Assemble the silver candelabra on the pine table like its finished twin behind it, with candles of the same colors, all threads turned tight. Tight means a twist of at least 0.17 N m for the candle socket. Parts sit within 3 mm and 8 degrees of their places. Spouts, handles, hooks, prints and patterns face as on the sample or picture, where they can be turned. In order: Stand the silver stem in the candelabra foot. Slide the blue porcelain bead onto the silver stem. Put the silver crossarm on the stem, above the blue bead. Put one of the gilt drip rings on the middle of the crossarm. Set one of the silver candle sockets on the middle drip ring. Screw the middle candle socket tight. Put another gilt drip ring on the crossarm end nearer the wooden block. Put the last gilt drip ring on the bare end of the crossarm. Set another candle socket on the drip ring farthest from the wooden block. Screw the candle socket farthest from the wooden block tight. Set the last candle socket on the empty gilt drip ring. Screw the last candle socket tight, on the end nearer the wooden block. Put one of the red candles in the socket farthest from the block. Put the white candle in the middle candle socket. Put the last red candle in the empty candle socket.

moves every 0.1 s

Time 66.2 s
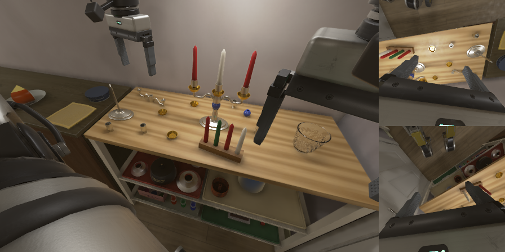C543 R538540276500600500421500562110e597493236 L465546361500600500421500562110e413497311 E538543

hold
E490500
E466500
E433500
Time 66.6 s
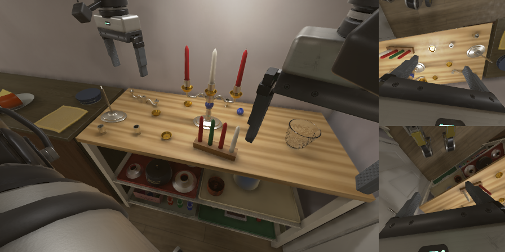C543 R534540279500600500417500556110e597493243 L455546358500600500417500555110e407497304 E534543

E402500
E383500
E382500
E398500
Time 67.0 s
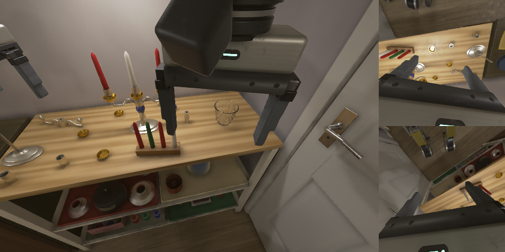C543 R507540288500600500401500510110e579493285 L400546321500600500401500510110e382497251 E506543

E430500
hold
hold
hold
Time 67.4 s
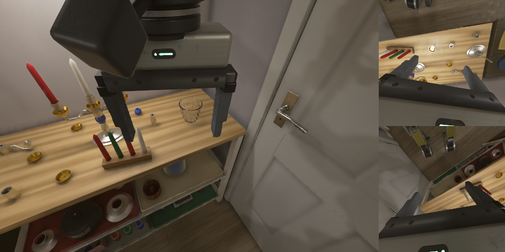C543 R497540288500600500400500493110e568493298 L385546301500600500400500492110e380497230 E496543

hold
hold
hold
L500500498500500500460
L501500491500500500460
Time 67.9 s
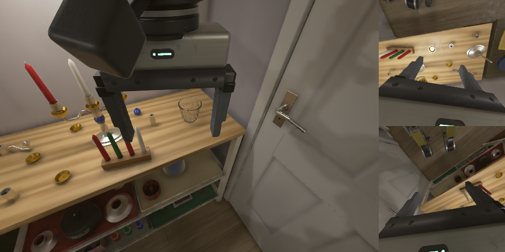C543 R496540288500600500400500492110e567493298 L385546300500600500400500492073e380497229 E495543

L501500482500500500462
L502500471
L503500466e495517470
L503500471e501505473
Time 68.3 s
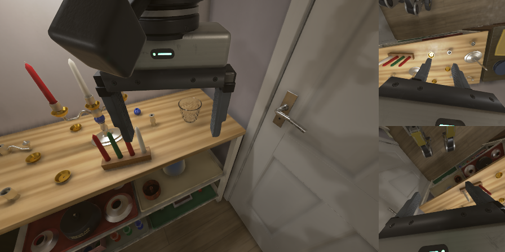C543 R496540288500600500400500492110e567493299 L386546288500600501400500492050e378504219 E495543

L502500478e503500479
L501501488
hold
L500500499
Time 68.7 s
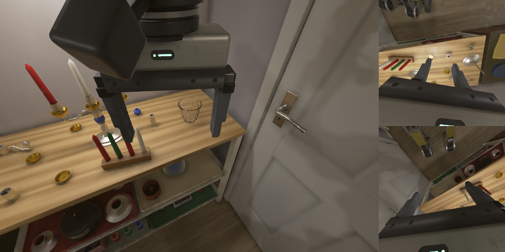C543 R496540288500600500400500492110e567493298 L386547283500600500400500492050e378505213 E495543

hold
hold
hold
L499500501
L498500502501500501500
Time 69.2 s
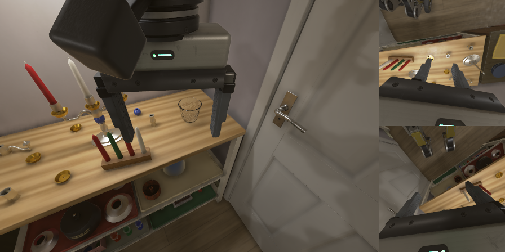C543 R496540288500600500400500492110e567493299 L386547284499600500400499492050e378504213 E495543

L496501504503500502500
L494502506505500504500e498507498
L492502509506500505500e497509499
L490502511507500506500e498507499
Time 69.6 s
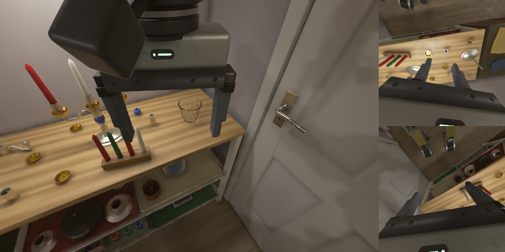C543 R496540288500600500400500492110e567493298 L383547287493599508401494492050e378507212 E495543

L489501513508500507500e497509498
L488499516510500508500e496512498
L487498519512501509500e496513498
L486496521514501510500e497512499
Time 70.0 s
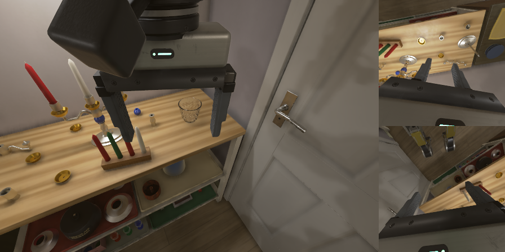C543 R496540288500600500400500492110e567493298 L378547294481595524402483490050e376511212 E495543

L487493524515502511500e497512500
L488488527516502513500e496514503
L490484529518503514500e496515504
L492478531520504514500e496516504
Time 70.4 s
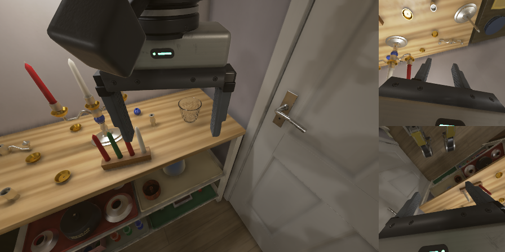C543 R496540288500600500400500492110e567493298 L373541306465580548406467488050e374517213 E495543

L496471533522506515500e496517506
L501465534523507517500e496517509
L507457533524508518500e497513512
L514450531525509518500e497511513
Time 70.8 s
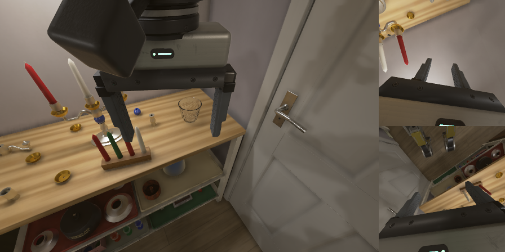C543 R496540288500600500400500492110e567493298 L374524321456548576416449483050e373525217 E495543

L521443530528510518500e497510515
L526437530531512517500e498509517
L530434530532515515500e499508518
L535436527532518514500e499507519
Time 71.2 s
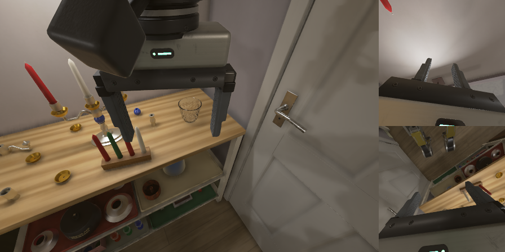C543 R496540288500600500400500492110e567493298 L385499332464504593424440474050e372529225 E495543

L543440521529521516500e500505520
Re500499500 L551447515526522518500e501500519
L559454508524523520500e502498518
Re500500499 L570460502522526524500e502496520
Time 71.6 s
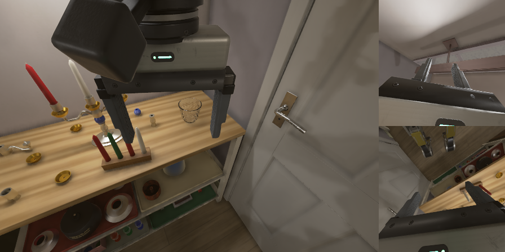C543 R496541288500600500400500492110e567493299 L411474339507457590434430472050e372530234 E495543

L573476497517525527500e504494520
L572491493513523529500e504493519
L571505492509522531500e504491518
L568518491505521533500
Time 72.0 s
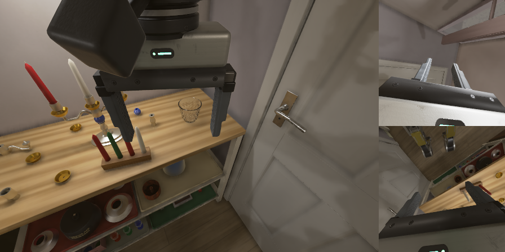C543 R496540288500600500400500492110e567493298 L442472336556458571461410478050e374527243 E495543

L560531492502518535500
L551541494500515536500e506488517
L539549497498512537500
L525555501495508538500
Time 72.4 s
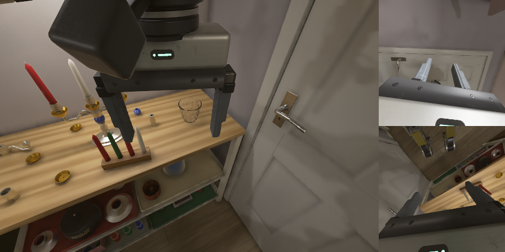C543 R496540288500600500400500492110e567493298 L463491334582499557510402483050e376521250 E495543

L512555504494504538500
L499553506493500537500
L487550508493497536500
L476544510493494534500
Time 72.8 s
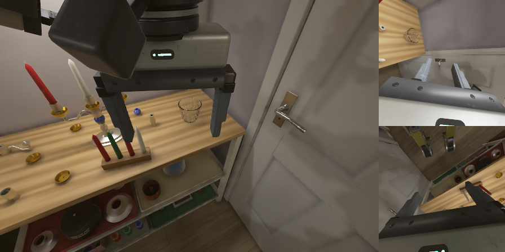C543 R496540288500600500400500492110e567493298 L460514337568548555561421493050e380513254 E495543

L468536510493491532500
L463528509494489531500
L459520508495488529500
L457513506495487526500e508483502
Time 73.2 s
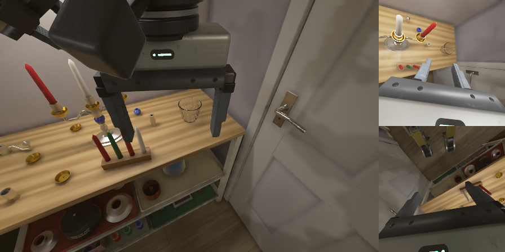C543 R496540288500600500400500492110e567493298 L446524341535574558587452509050e383506257 E495543

L458507504496487523500e507483499
L460501502498487521500
L463497501499487518500
L468494500499488516500
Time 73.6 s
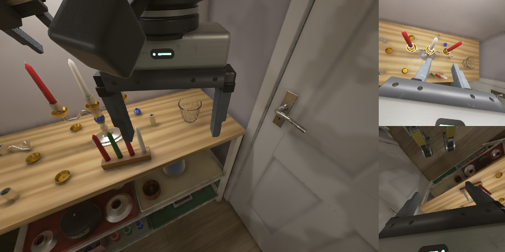C543 R496540288500600500400500492110e567493298 L426525342495581558594484531050e385500256 E495543

L472493499499489513500
L478493498500491510500
L483494498500493508500
L488495498500495506500
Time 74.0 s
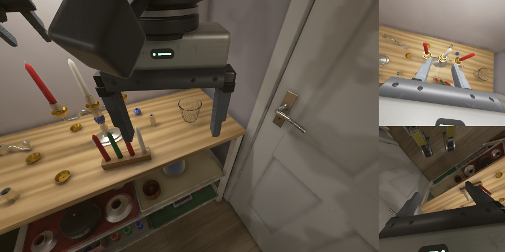C543 R496540288500600500400500492110e567493298 L418522342477580556591497542050e387498257 E495543

L493497499500497504500
hold
hold
L510501508500500500495
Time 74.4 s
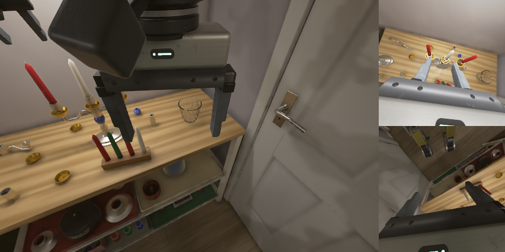C543 R496540288500600500400500492110e567493298 L416522341473579555590500544050e387497257 E495543

L520502517
L531506525e523488525
L537511529e529489529
L539519528
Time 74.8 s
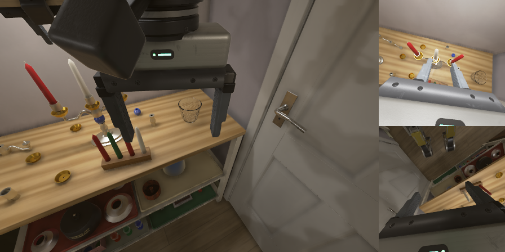C543 R496540288500600500400500492110e567493298 L430525353472579555590500544045e397492267 E495543

L537527525
L533534520
L530539515
L528543511
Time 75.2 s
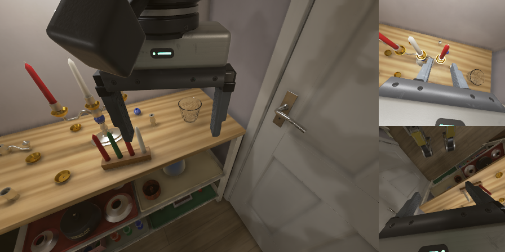C543 R496540288500600500400500492110e567493298 L443539360472579555590500544045e408495279 E495543

L526545510
L525546509e518514519
L524545509
L524545509
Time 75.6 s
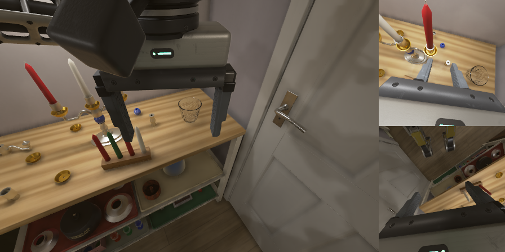C543 R496540288500600500400500492110e567493298 L456561365473579555590500544045e416502288 E495543

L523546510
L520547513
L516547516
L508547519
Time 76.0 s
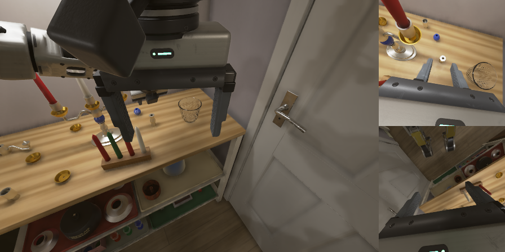C543 R496540288500600500400500492110e567493298 L464582371473579555590500544045e426514296 E495543

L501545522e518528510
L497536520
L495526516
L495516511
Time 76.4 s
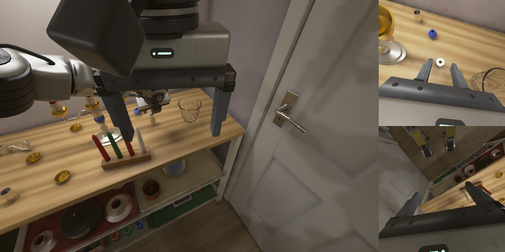C543 R496540288500600500400500492110e567493298 L463597379473579555590500544045e433525300 E495543

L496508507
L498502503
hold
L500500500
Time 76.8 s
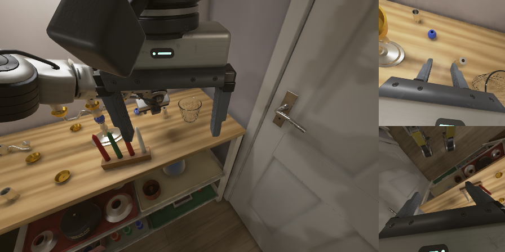C543 R496540288500600500400500492110e567493298 L462598380473579555590500544045e433527300 E495543

hold
hold
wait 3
L500491500500503499500
L501483500500506499500
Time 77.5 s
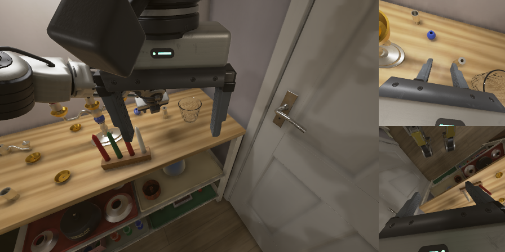C543 R496540288500600500400500492110e567493298 L462595380475579556591499541045e432526300 E495543

L501480500500507500500
L501481501500506500500
L501486501500504500500
L500492500500503500500
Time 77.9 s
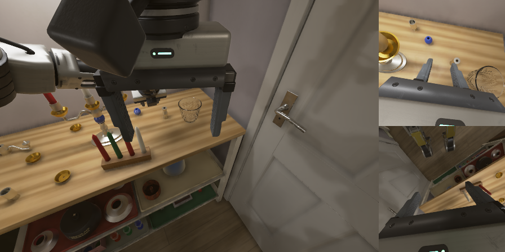C543 R496540288500600500400500492110e567493298 L463589381479579558594500534045e429521298 E495543

L500497500
hold
hold
hold
B500500495
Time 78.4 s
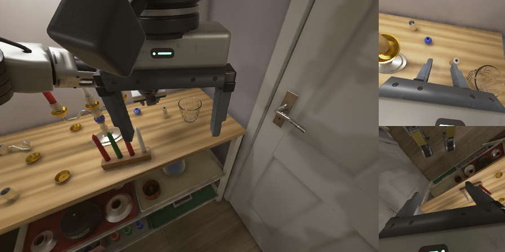C543 R496540288500600500400500492110e567493298 L463588381480579558594500533045e428521298 E495543

B500500482
B500500465
L502500500 B500500450
R501500500 L503500500 B500500441
